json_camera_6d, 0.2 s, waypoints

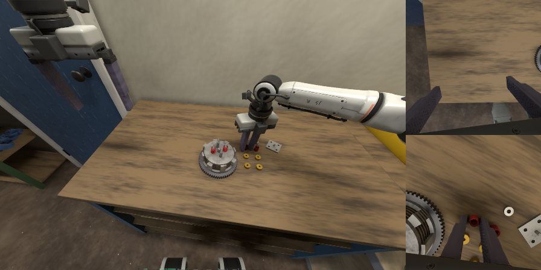R 180 52 560, 0 70 71, 99 -12 12, 26. L -270 -81 364, 0 70 72, 100 0 0, 128. Base. Head 0 46. Camera 456, 0 -70 -72
{"right": {"position": [0.180, 0.052, 0.560], "rotation": [-0.168, -0.705, 0.689, 0.986, -0.121, 0.117], "gripper": 0.026}, "left": {"position": [-0.270, -0.081, 0.364], "rotation": [-0.001, -0.717, 0.697, 1.000, -0.001, 0.001], "gripper": 0.128}, "base": [0.000, 0.000, 0.000], "head": [-0.001, 0.799]}

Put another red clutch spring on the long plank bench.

{"right": {"position": [0.180, 0.033, 0.540], "rotation": [-0.168, -0.705, 0.689, 0.986, -0.121, 0.117], "gripper": 0.026}, "left": {"position": [-0.269, -0.081, 0.364], "rotation": [-0.001, -0.717, 0.697, 1.000, -0.001, 0.001], "gripper": 0.128}, "base": [0.000, 0.000, 0.000], "head": [-0.001, 0.796]}
